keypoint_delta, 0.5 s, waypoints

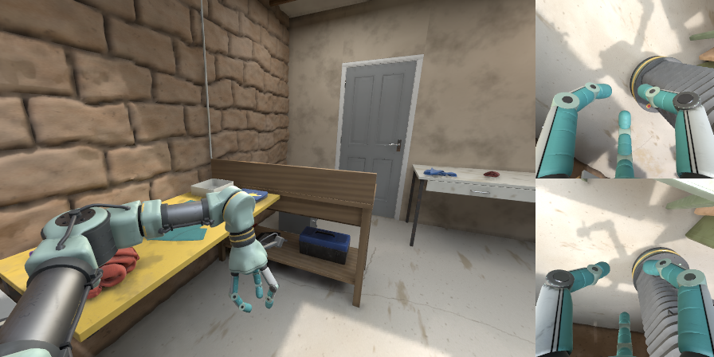R 547 381 134, 0 100 0, -67 0 -75, 81, tips 0 -30 146, 31 17 146, -70 40 147. L -24 418 459, 22 97 -13, 83 -25 -49, 39, tips 0 28 146, 24 -14 147, -24 -14 146. Base. Head 30 14. Camera 1315, 0 25 97, 100 0 0

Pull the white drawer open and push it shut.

R499500500504499503498499496t500500500i500500500m500500500 L500500500503499497496501502t500500500i500499500m500500500 B626505483
